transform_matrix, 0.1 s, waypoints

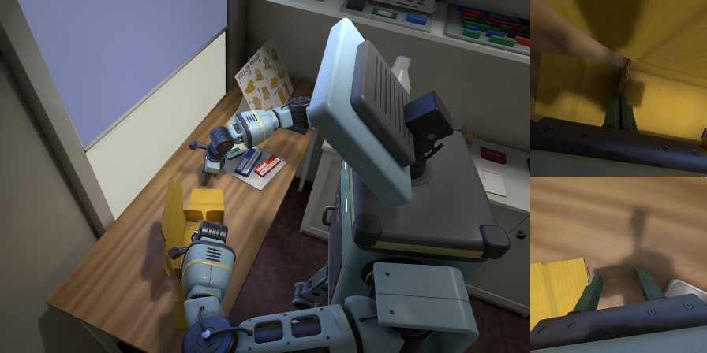R 524 -335 15, 32 4 -95, 21 -98 3, 56. L 443 65 43, 25 5 -97, 18 -98 0, 2. Base. Camera 256 494 987, 3 -67 -74, -99 -14 8
right matrix: 0.923 0.210 0.323 0.524 0.208 -0.977 0.041 -0.335 0.324 0.029 -0.946 0.015; gripper: 0.056
left matrix: 0.951 0.184 0.248 0.443 0.178 -0.983 0.047 0.065 0.252 0.000 -0.968 0.043; gripper: 0.002
base: 0.000 0.000 0.000

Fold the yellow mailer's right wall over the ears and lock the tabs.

right matrix: 0.924 0.219 0.314 0.524 0.219 -0.975 0.035 -0.333 0.314 0.036 -0.949 0.007
left matrix: 0.959 0.178 0.218 0.444 0.173 -0.984 0.043 0.064 0.223 -0.004 -0.975 0.035; gripper: 0.000
